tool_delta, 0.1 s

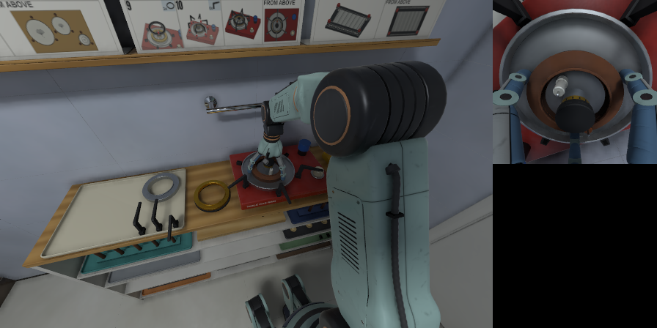R 92 513 496, 1 100 0, -68 1 73, 142, tips 0 -79 147, 69 40 146, -67 39 146. Base. Head -23 45. Camera 584, 0 71 71, 100 0 0

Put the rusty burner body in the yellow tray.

R500500500500500500499t500504500i500501501m499501500 B500500500 E501500
